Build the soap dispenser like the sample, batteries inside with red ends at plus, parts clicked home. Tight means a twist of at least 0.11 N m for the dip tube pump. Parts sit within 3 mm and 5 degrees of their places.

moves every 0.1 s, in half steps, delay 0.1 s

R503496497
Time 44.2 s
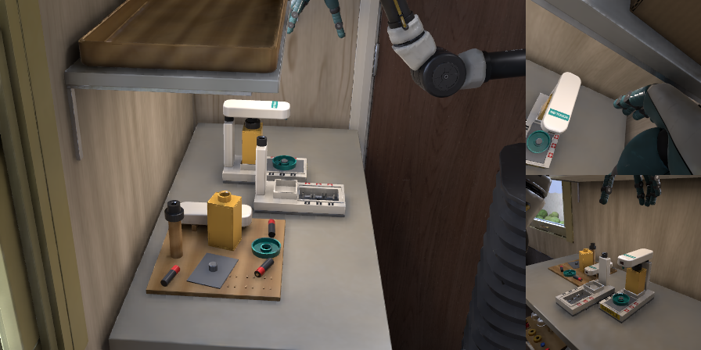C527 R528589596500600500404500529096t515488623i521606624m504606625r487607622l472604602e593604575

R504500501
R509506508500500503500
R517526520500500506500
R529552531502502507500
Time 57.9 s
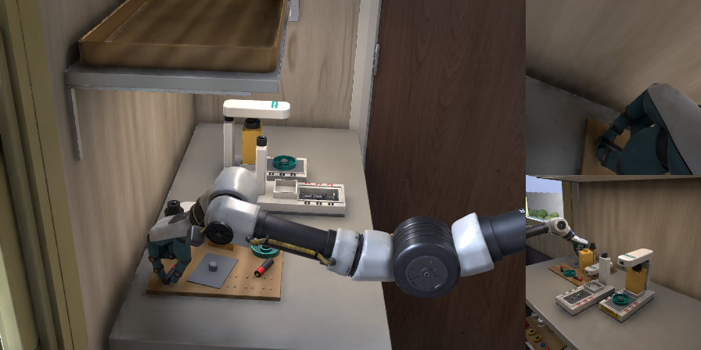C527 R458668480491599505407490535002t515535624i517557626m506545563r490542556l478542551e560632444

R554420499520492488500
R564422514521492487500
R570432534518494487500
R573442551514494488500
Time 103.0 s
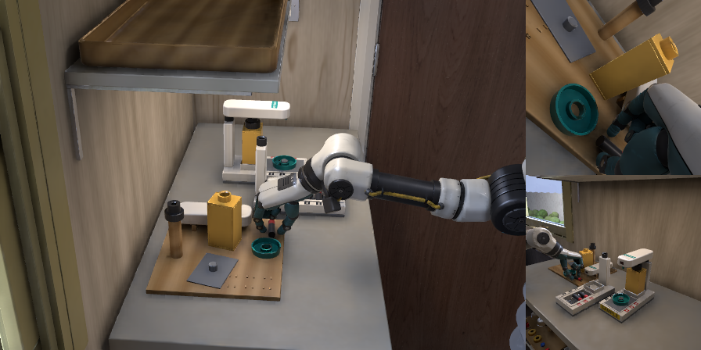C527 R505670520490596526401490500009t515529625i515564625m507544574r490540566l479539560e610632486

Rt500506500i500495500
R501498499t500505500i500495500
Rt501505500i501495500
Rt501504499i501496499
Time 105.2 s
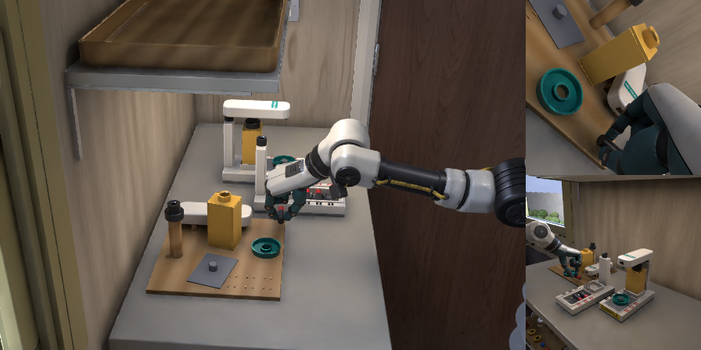C527 R513663528497595530400496503001t515536624i516559625m507545563r490543556l478541551e615630493

R572478567514508483500
R572484567512506481500
R570488565511506483500
R565494563510506484500
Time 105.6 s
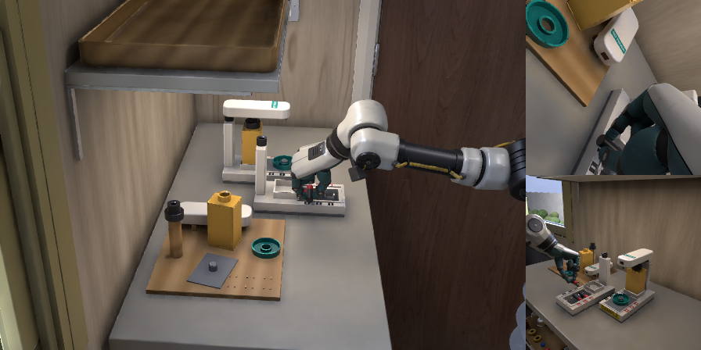C527 R527660541509592538400506508001t515536624i516559625m507545563r490543556l478541551e622626503

R553500551508506486500
R536506535507504490500
R520508517
R507502504501500499500
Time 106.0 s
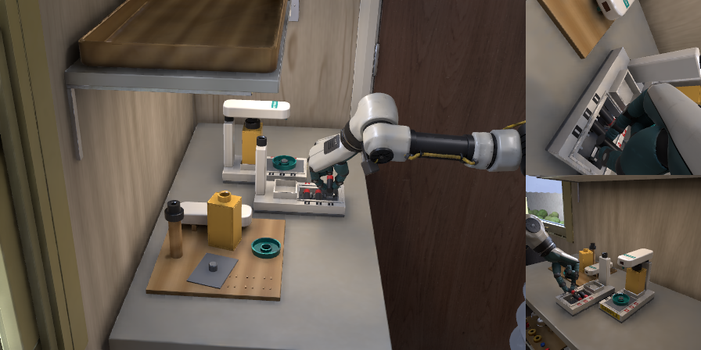C527 R537661551517589542402514512001t515536624i516559625m507545563r490543556l478541551e630619512

hold
R499496499501500499500
hold
R500498497
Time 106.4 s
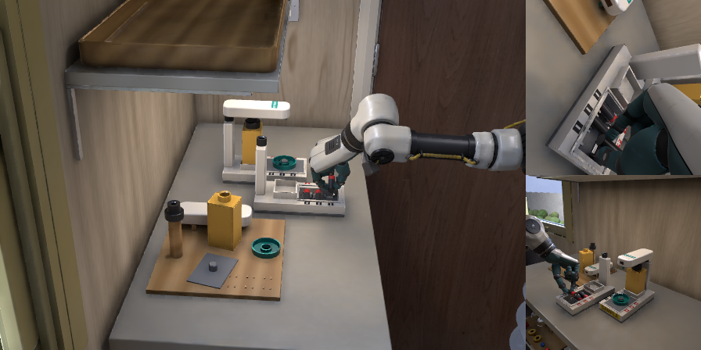C527 R537661551518589543402514512001t515536624i516559625m507545563r490543556l478541551e630619512

R500500497
R500506497500498500500
R500512497
R500516497500498500500
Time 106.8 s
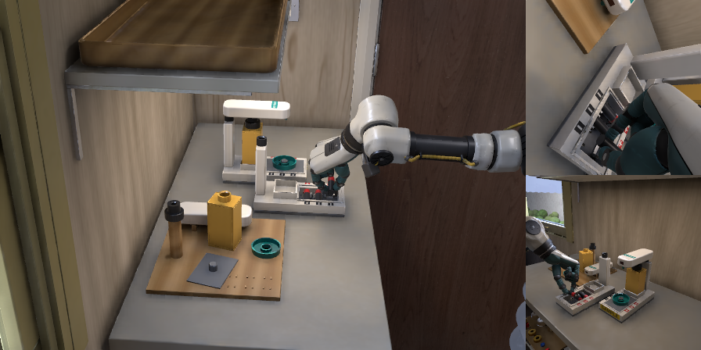C527 R537663551518589543402514511001t515536624i516559625m507545563r490543556l478541551e630620512

R500516497
R500508494
R500502492494500500500
R500498494486500500500
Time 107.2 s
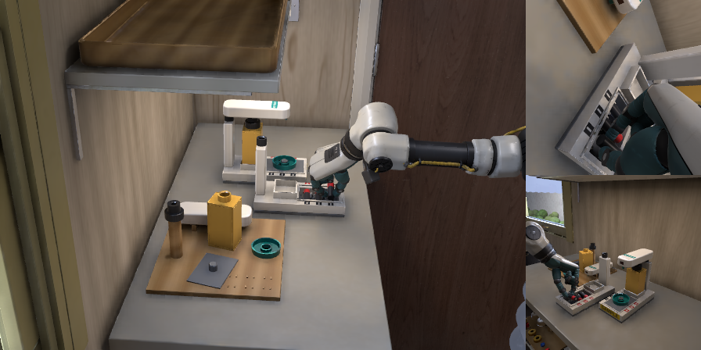C527 R537666550518589541402515510001t515536624i516559625m507545563r490543556l478541551e630621510

R501500501477500500500t501510497i502490496
R500500506476500502500t500503499i500496499
R500498506479500502500t500499500i500501500
R500496500487500502500t500498500i500503500
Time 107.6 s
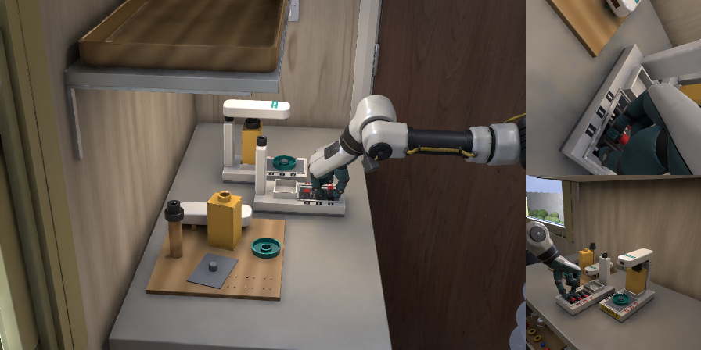C527 R537667551517594529402515508002t515535624i516559625m507545563r490543556l478541551e630617515

R500494500t500498500i500502500
R500488503
R500482511t500504500i500497500m499498512r500497510l501498509
R499484516i500496500
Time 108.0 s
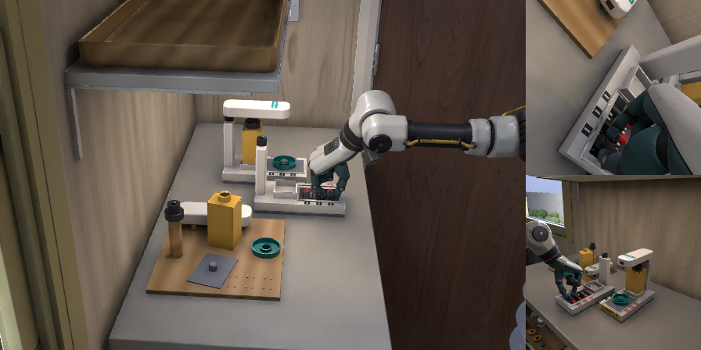C527 R537665552517595525401515507004t515534624i516561625m507544565r490542558l479540553e630613518

R499488516i500496500
Rt500503500i500496500l500500502
R500496503t500503500i500496500r500500501
R500500497t500503500i500496500
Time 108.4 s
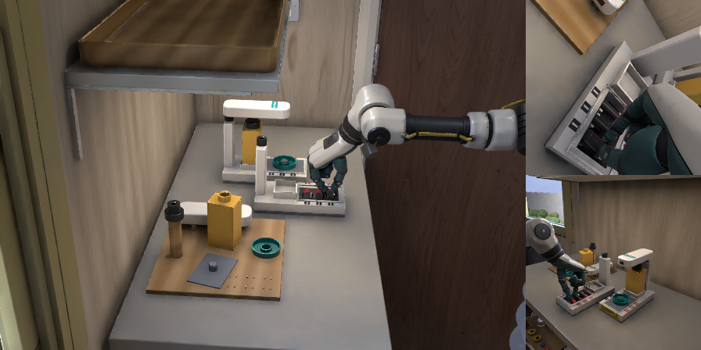C527 R537664555517595525401515507000t515538624i516557625m506543575r490540566l479539560e630612520

R500504497t500503500i500495500
R500510497t500503500
R501518499i501496498m500500499
R501522499t501508498i502491497m500500497r500500498l500500498
